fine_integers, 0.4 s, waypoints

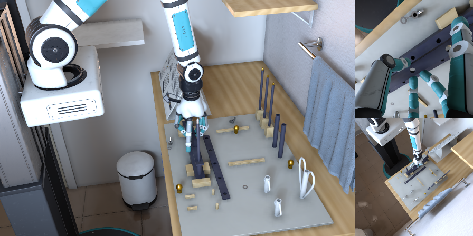R 450 84 836, 0 1 -100, 100 -10 0, 26, tips 0 -23 147, 96 -31 142, 12 16 147, -12 16 146, -89 -29 145. Camera 199 -989 1635, 15 82 -55, 97 -22 -6
44961,8382,83566,-23200,-21024,-151,2583,0,-2274,14687,9636,-3136,14218,1186,1596,14656,-1222,1597,14607,-8875,-2870,14542

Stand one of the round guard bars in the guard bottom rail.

43469,9003,86385,-23198,-21019,-154,3930,0,-2865,14591,10486,-3436,13568,1699,2300,14636,-1721,2268,14592,-10225,-3320,13791
